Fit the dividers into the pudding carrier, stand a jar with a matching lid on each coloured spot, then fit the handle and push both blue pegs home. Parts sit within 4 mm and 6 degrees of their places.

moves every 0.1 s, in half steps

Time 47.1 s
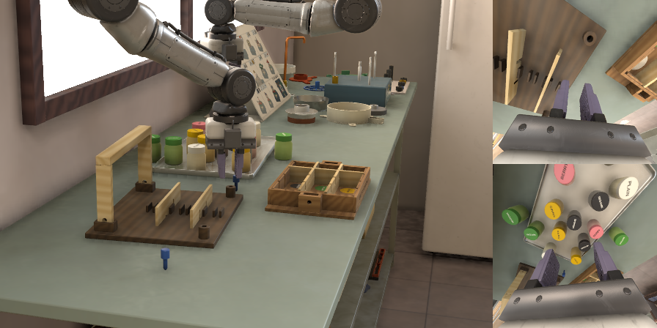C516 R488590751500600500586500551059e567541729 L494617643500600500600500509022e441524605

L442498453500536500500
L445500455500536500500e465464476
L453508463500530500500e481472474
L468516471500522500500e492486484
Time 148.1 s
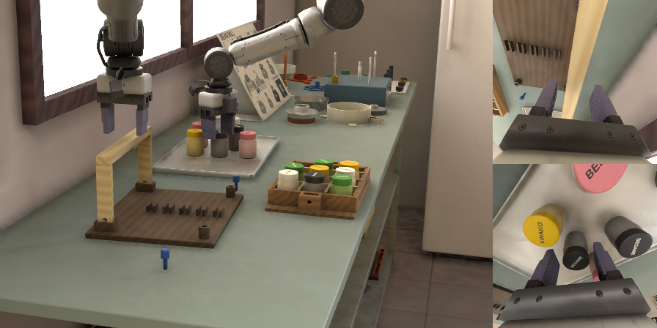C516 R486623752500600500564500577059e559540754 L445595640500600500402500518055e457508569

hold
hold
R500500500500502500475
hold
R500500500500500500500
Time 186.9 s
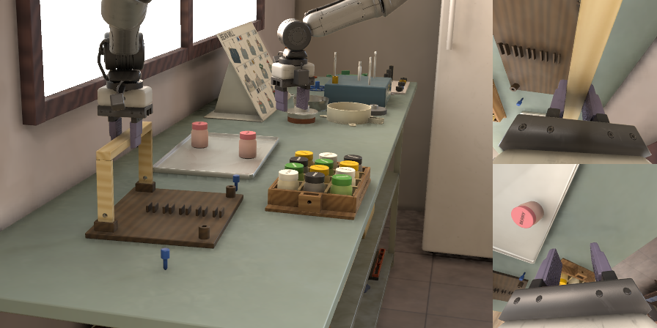C516 R532604750500600500587500550050e604521760 L445600640500600499402500518027e459512572

L516450506
L543458515
L568474523
L589484532500502500500
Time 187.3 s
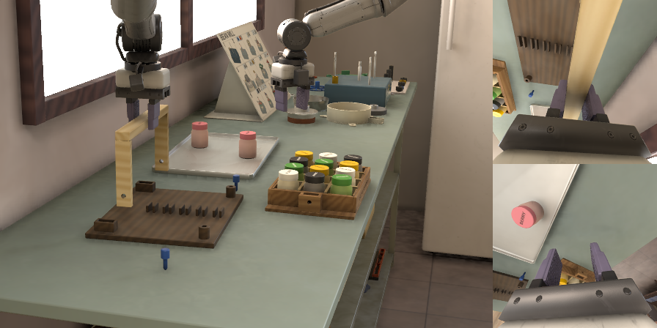C516 R532604750500600500587500550050e604521760 L456592643500600499402500518027e461510570

L597488537
L601488537500502500500
L603488537500504500500
L602488535
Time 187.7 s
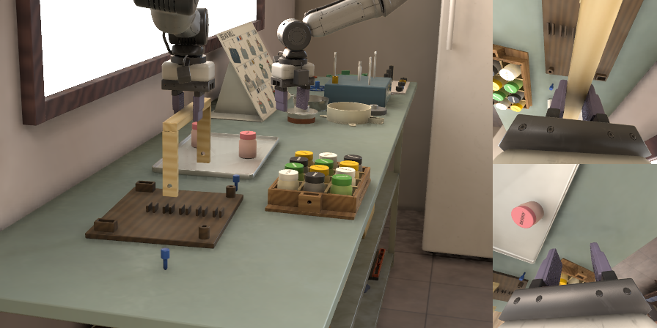C516 R532604750500600500587500550050e604521760 L475590651500600499402500520027e472518573

L602488535502502499500
L602488535502502499500
L601486537500502500500
L601486537500504500500
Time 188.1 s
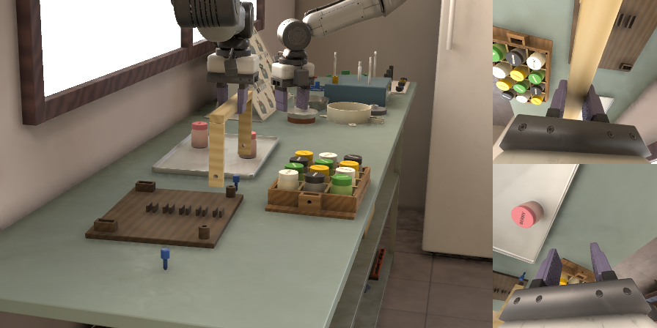C516 R532604750500600500587500550050e604521760 L499587660500600500402500522027e487524579

L603488537
L602488535
L602488535499502498500
L602488535499504498500
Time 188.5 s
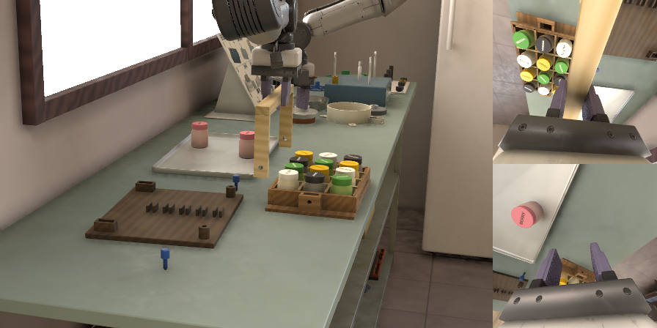C516 R532604750500600500587500550050e604521760 L521584667500600500403500524027e502528587

L600488536
L596488535500502500500
L587492531500502500500
L564508522
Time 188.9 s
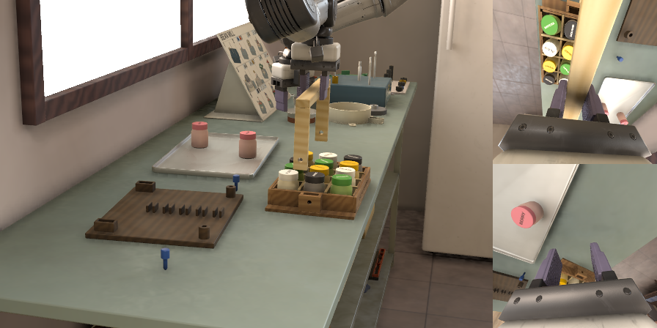C516 R532604750500600500587500550050e604521760 L541583675500600500403500525027e517529596

L543526515
L520540507
L504546501
L498540499
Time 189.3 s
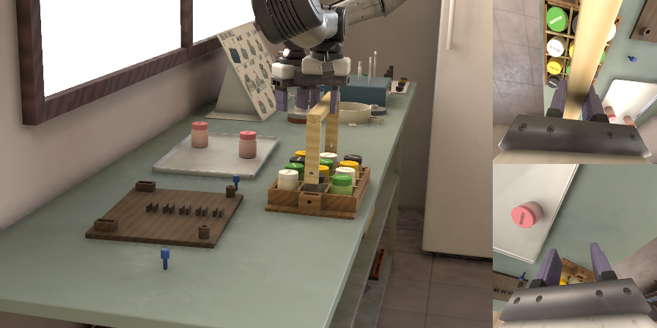C516 R532604750500600500587500550050e604521760 L545591676500600500403500525027e519530600

L498528501
L500514500
hold
hold
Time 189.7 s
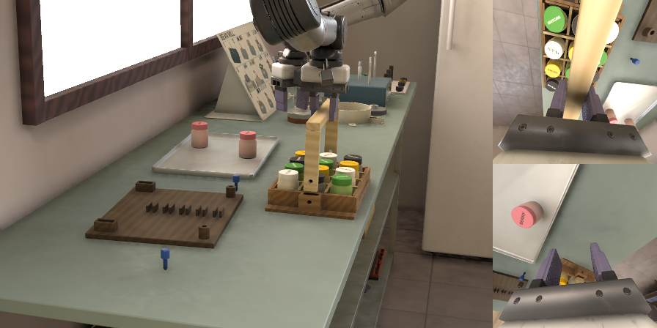C516 R532604750500600500587500550050e604521760 L544594676500600500403500525027e519530601

hold
hold
L500502500500502500500
L502506499500504500500
L502508499
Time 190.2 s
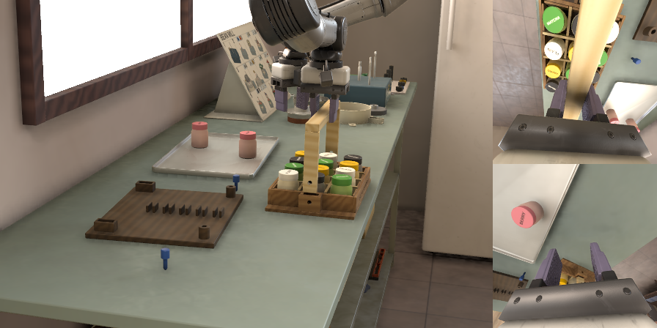C516 R532604750500600500587500550050e604521760 L545595676500600500404500527027e518531601

L500508500502502499500
L498510501
L498512499
L499514498
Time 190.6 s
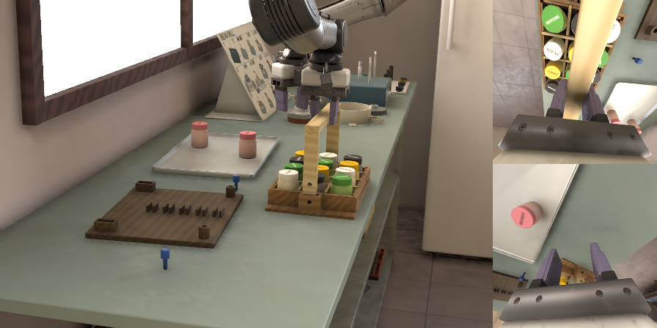C516 R532604750500600500587500550050e604521760 L545596676500600499404500527027e518531601

L499498498500500500500
L497494497502500499500
hold
hold
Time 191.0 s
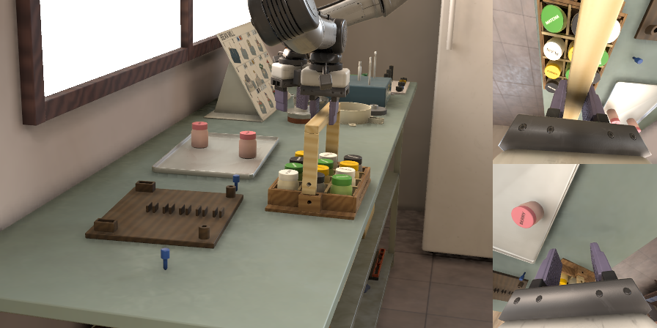C516 R532604750500600500587500550050e604521760 L545596676500600501404500527027e518531601

L500500500
hold
hold
L499496498
L498494499500500500500
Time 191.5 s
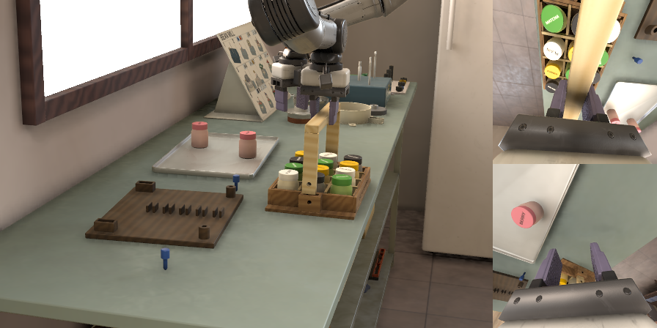C516 R532604750500600500587500550050e604521760 L545596676500600500404500527027e518531601

L498492499502500499500
L498492501
L501494502502500499500
hold
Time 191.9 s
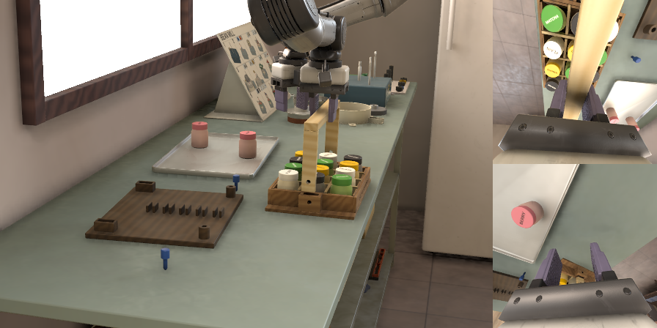C516 R532604750500600500587500550050e604521760 L544594676501600502404500527027e518531600

hold
hold
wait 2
L501504498
L501508498
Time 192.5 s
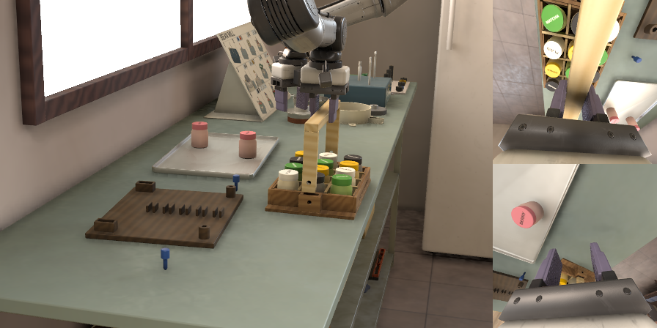C516 R532604750500600500587500550050e604521760 L545595676501600502404500527027e518531600

L502510499
L501510502
L500510500
L498514501
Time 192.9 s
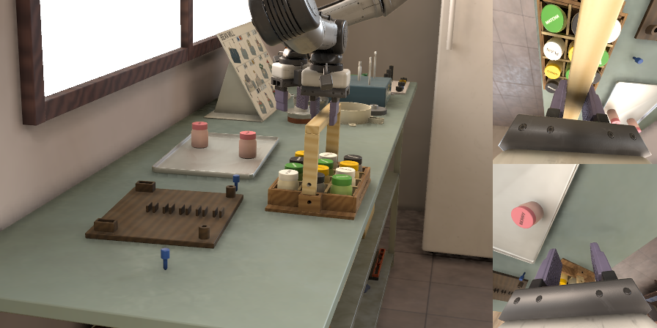C516 R532604750500600500587500550050e604521760 L545596676500600500404500528027e518531601

L499498498502500499500
hold
hold
hold
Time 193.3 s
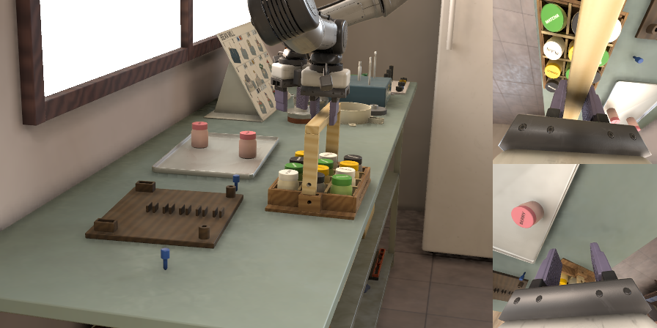C516 R532604750500600500587500550050e604521760 L545596676500600502404500527027e518531600

hold
hold
L498496499502500499500
L498494499
L498492501
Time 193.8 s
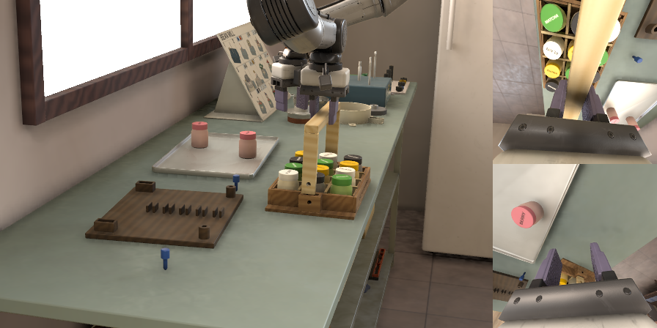C516 R532604750500600500587500550050e604521760 L544595676501600503404500527027e517531599

L499490502
L499494502502498499500
L500498500
L499500498500500500500
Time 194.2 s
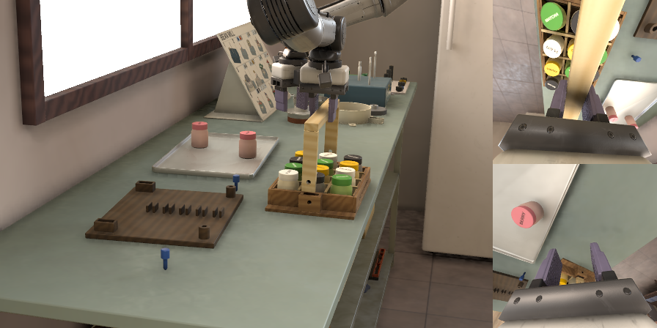C516 R532604750500600500587500550050e604521760 L544594676501600504404500527027e518530599

hold
hold
hold
L502502501
L504506501500502500500
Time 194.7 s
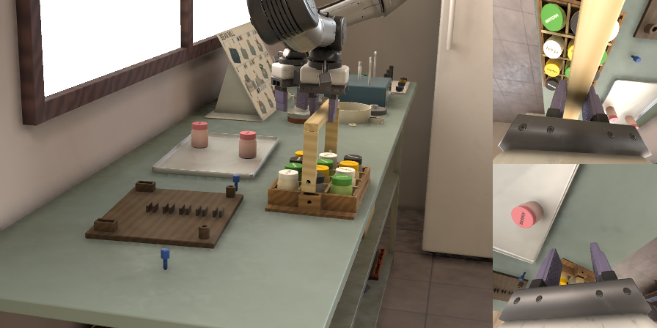C516 R532604750500600500587500550050e604521760 L544595676501600503404500527027e518530599

L504508499
L499510498
L500510500
L500512500502500499500
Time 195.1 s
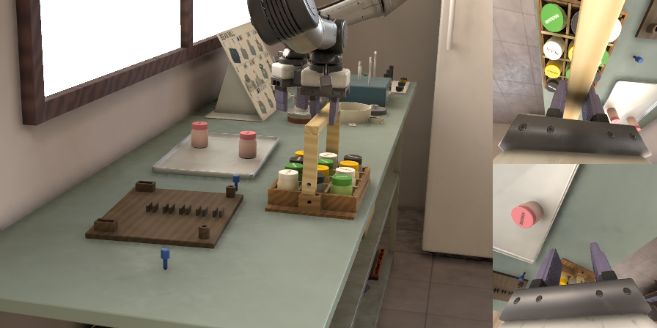C516 R532604750500600500587500550050e604521760 L545596676500600502404500528027e518531600

L499516498
L499498498500500500500
L497496497500500500500
hold
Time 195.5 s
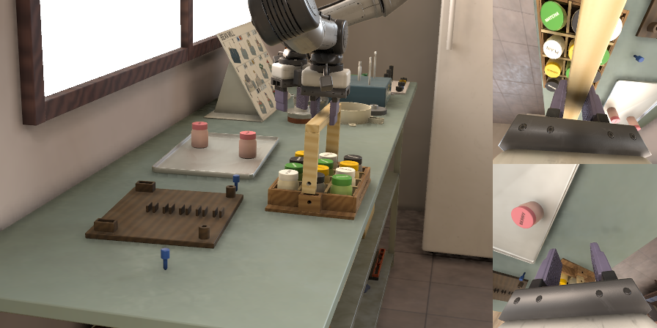C516 R532604750500600500587500550050e604521760 L545596676500600503404500528027e518531600

hold
L499500498498500501500
hold
L499498496500500500500
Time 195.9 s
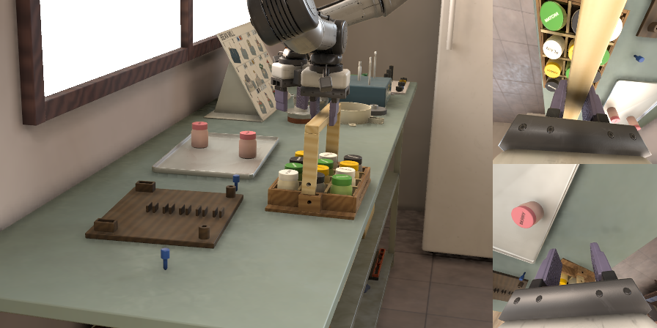C516 R532604750500600500587500550050e604521760 L545596676501600504404500528027e518531600

L498494499502500499500
L498492499
L498490501502498499500
L499490502
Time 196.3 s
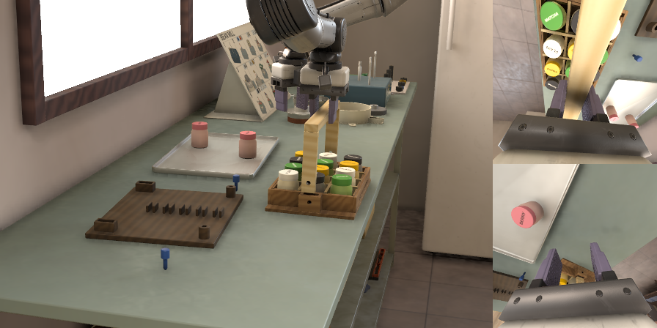C516 R532604750500600500587500550050e604521760 L544595676501600505404500527027e517530599

hold
hold
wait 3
R497502497500492500511
R496504493500482500500
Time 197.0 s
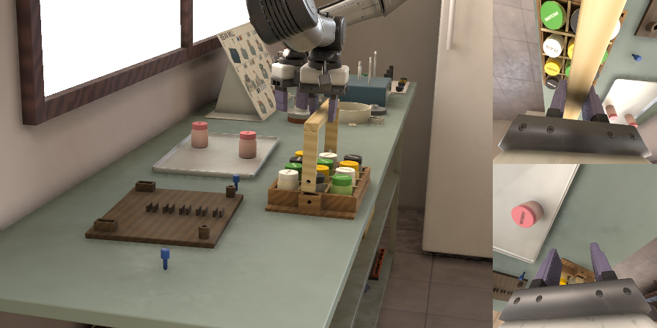C516 R532604750500600500585500552050e604521760 L544594676501600505404500527027e517530598

R493504489500472500500
R491504488500464500500
R489506489500462500500
R490506486500462500500
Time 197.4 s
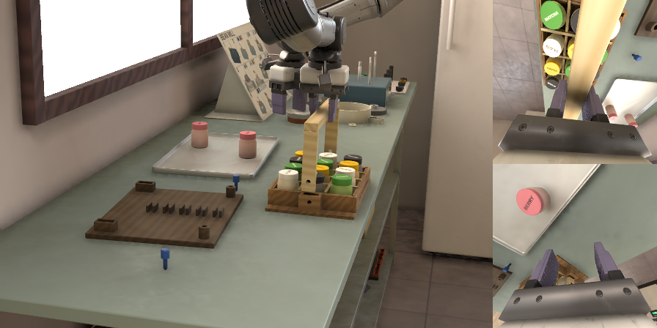C516 R530605748500600500570500571061e601522763 L544594676501600506404500527027e517530598

R490506486500464500500
R490506486500464500500
R490506486500462500500
R488506487500462500500
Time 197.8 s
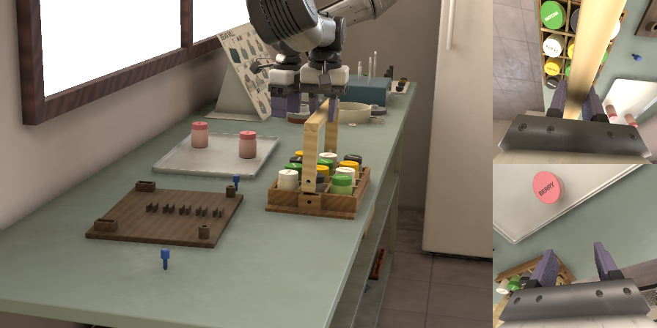C516 R528607745500600500551500586061e597523767 L544594676501600506404500527027e517530598

R490506486500462500500
R490506486500464500500
R490506486500462500500
R488506487499462498500
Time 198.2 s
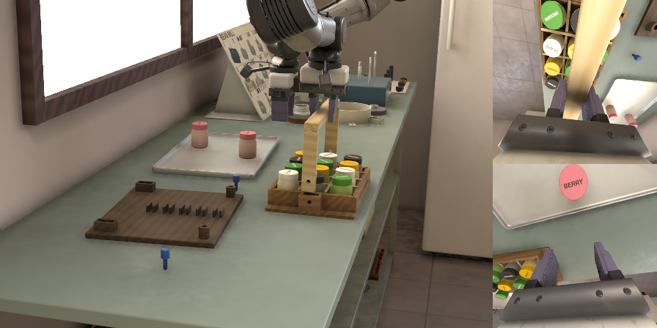C516 R526608741500600501521500598061e593525769 L544594676501600505404500527027e517530598

R488506487499462498500
R490506484498464501500
R492506486498464501500
R491506488500462500500
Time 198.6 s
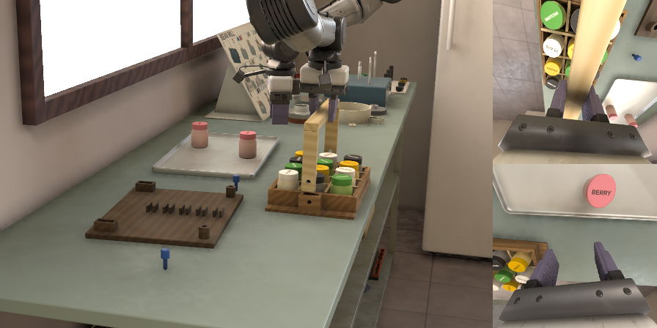C516 R524609739500600500497500600061e588526772 L544594676501600505404500527027e517530598

R488506487500462500500
R488506485500464500500
R490506486500464500500
R490506486500462500500
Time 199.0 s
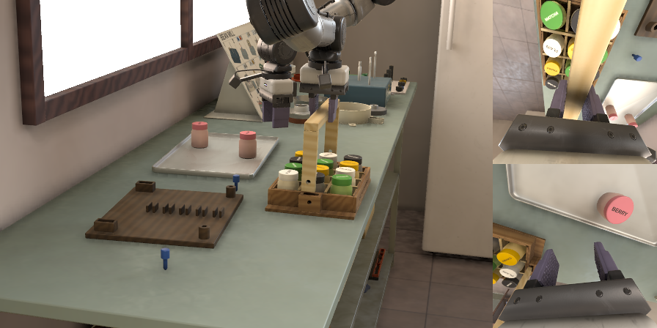C516 R521611735500600500466500594061e583527773 L544594676501600505404500527027e517530598

R490506486500462500500
R490506486500462500500e470504512
R490506486500462500500
R489506489500464500500
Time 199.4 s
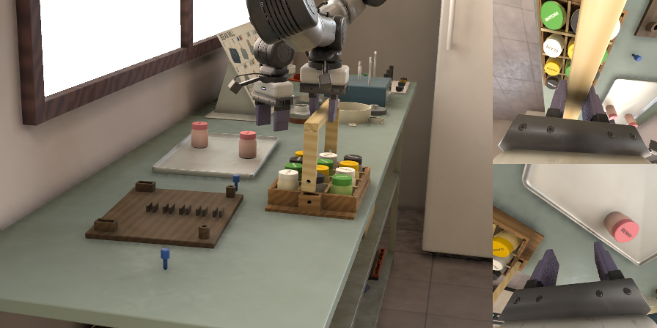C516 R519612732500600501441499580061e577528776 L544594676501600506404500527027e517530598

R491506488500470500500
R493504489500478500500
hold
hold
